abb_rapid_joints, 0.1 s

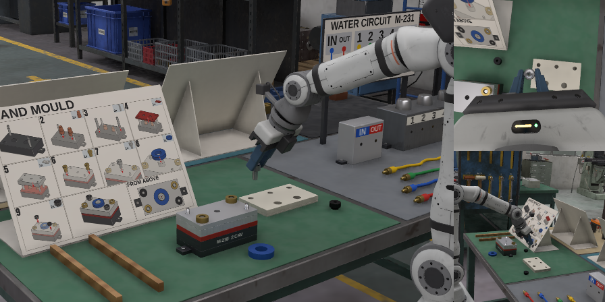R joints -5 -5 120 2 32 -4, 532 42 119, 54 6 -84, 12 -99 1, 23. Torso joints 261. Base. Camera -574 1113 624, 71 -63 -30, -66 -75 1
MoveAbsJ [-4.7,-5.1,120.4,1.9,31.8,-3.7], vmax, fine, tool0;
g_MoveTo 22.5;
Set_torso [261.5];
Set_base [0.0,0.0,0.0];

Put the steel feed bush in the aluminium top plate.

MoveAbsJ [-10.7,-7.1,120.8,1.9,33.7,-3.0], vmax, fine, tool0;
g_MoveTo 0.0;
Set_base [0.2,0.0,0.0];
